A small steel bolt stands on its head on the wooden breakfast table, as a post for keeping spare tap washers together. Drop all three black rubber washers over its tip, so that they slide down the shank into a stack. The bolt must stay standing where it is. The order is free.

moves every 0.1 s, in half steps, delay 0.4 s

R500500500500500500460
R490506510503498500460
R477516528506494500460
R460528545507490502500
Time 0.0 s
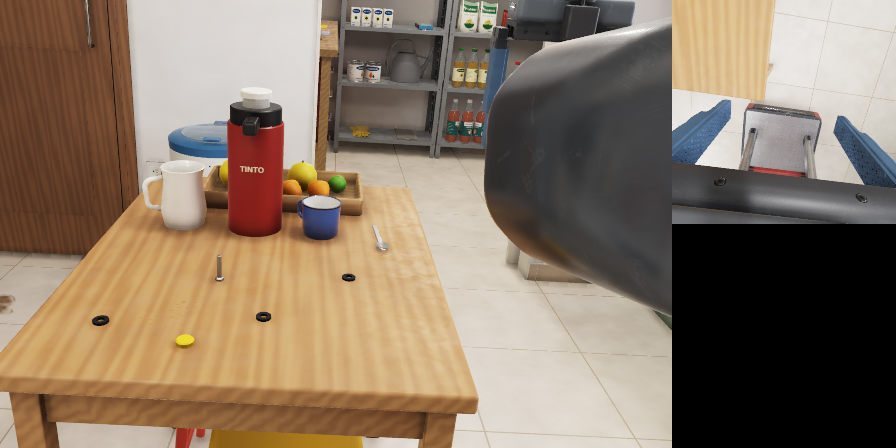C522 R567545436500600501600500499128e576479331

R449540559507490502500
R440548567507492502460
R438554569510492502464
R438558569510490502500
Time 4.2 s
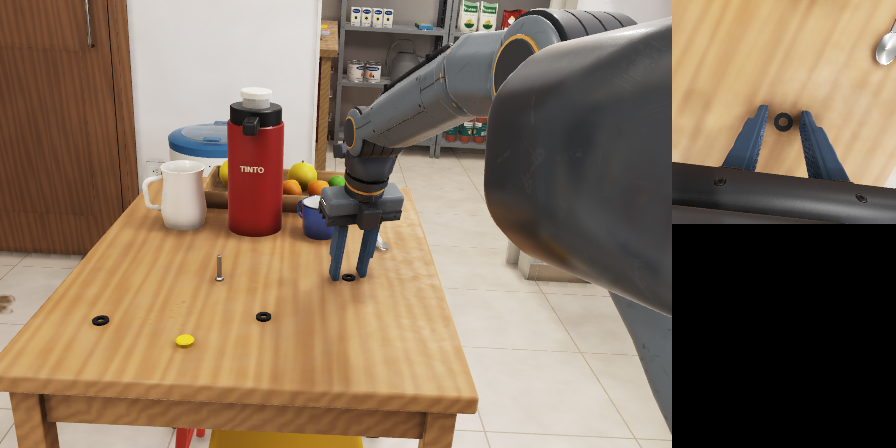C522 R513622497491597525594500534040e551517386

hold
R501504501500500500494
hold
hold
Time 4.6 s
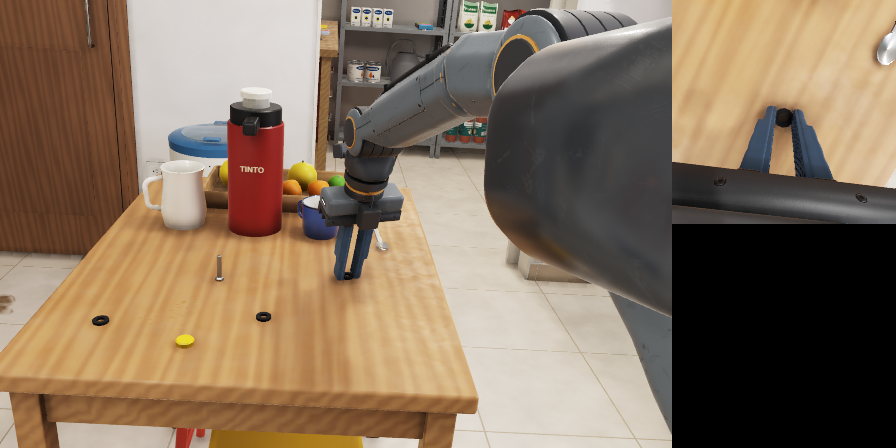C522 R513622497491597525594500534020e551517386

hold
R487484498
R470466495
R444454490
R423458488
R407462486
R404470486
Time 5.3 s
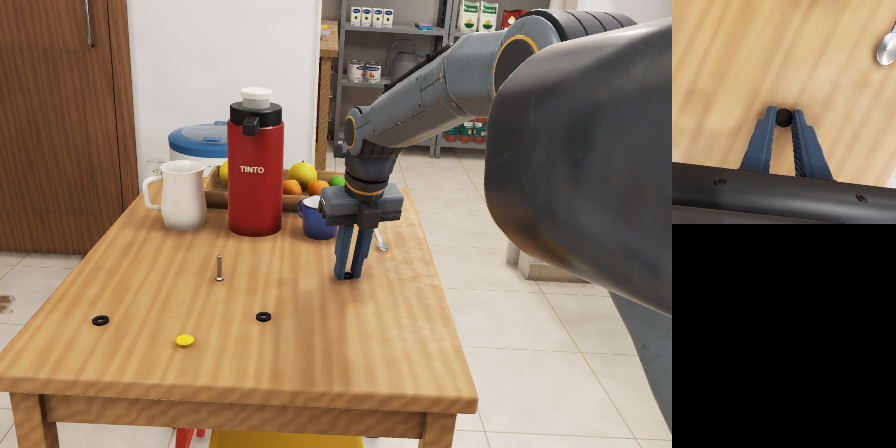C522 R512621497491597524594500534020e551517386

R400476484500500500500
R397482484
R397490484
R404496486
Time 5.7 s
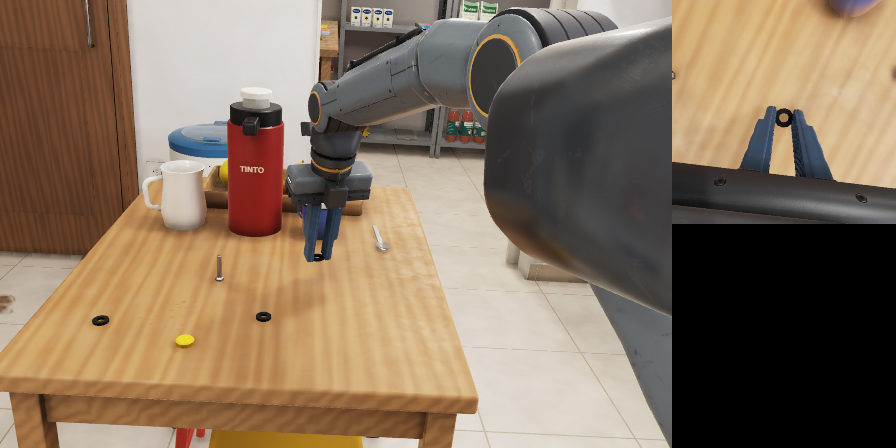C522 R496612494491597524594500534020e544517384

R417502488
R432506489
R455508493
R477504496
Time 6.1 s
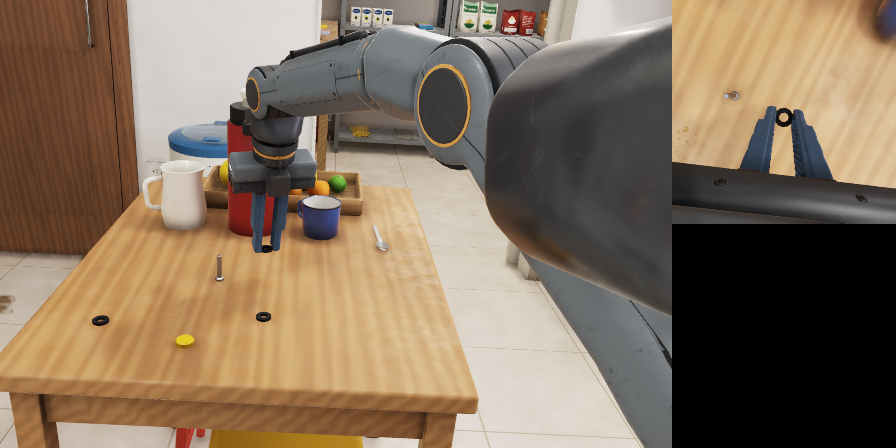C522 R475608491492597524594500534020e533524383

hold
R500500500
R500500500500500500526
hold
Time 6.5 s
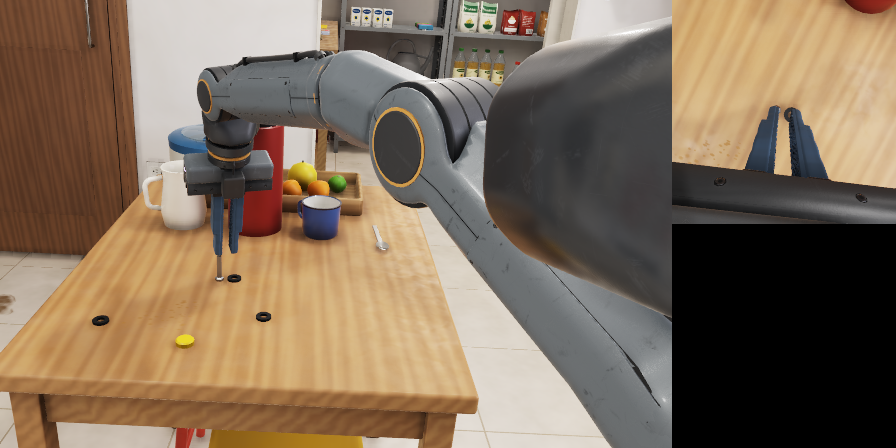C522 R460609488492597524594500534014e525533384

hold
hold
hold
hold
R504496502501484501500
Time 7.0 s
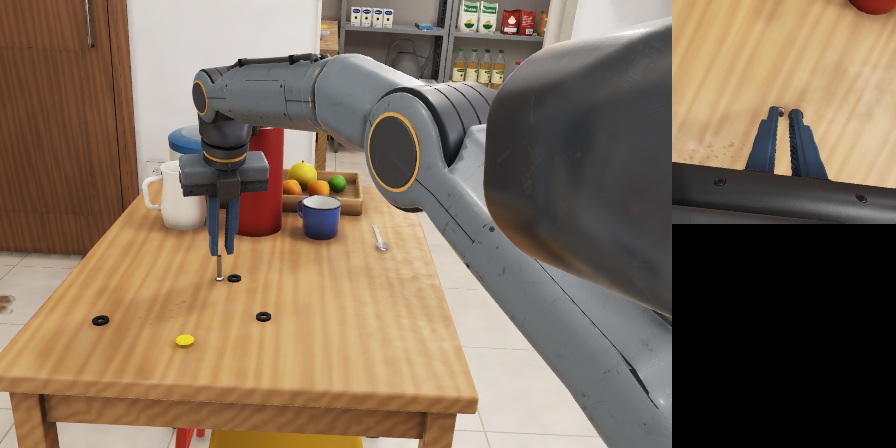C522 R459609488491597524594500534023e525533384

R507494502501470504500
R513492502503464506500
R513494502504462507500
R514494503504462507500
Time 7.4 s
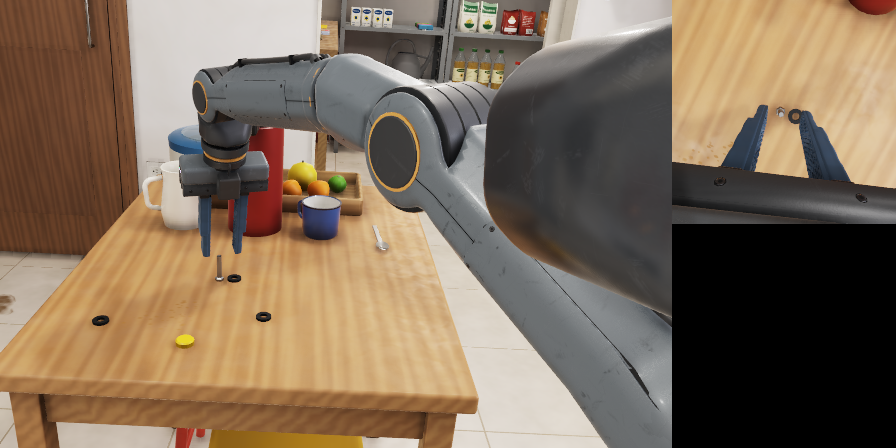C522 R459609488491597524594500535040e525533384

R515500505503464506500
R514504503504464504500
R514504503504462504500
R511506503503462506500
